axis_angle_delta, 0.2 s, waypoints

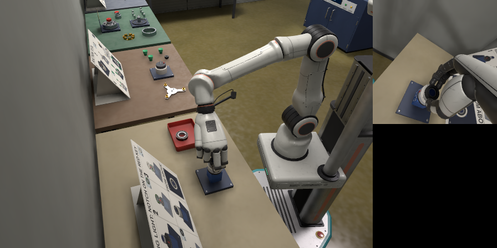R 443 200 126, -2 -1 -100, -16 99 -1, 37, tips 20 37 176, 33 96 177, 9 96 177, -14 57 90, -30 56 81. Base. Camera 553 854 904, 0 -74 -67, -100 2 -2

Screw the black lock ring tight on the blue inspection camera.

position: -0.1 0.1 0.1; rotation: 0.00 -0.03 -1.00 22.0; gripper: 2.2; thumb: 0.3 2.2 -0.5; index: -0.1 -0.9 -0.1; middle: 0.0 -1.0 -0.2; ring: 0.0 0.0 -0.4; little: 0.1 0.1 -0.3
base: 0.0 0.0 0.0
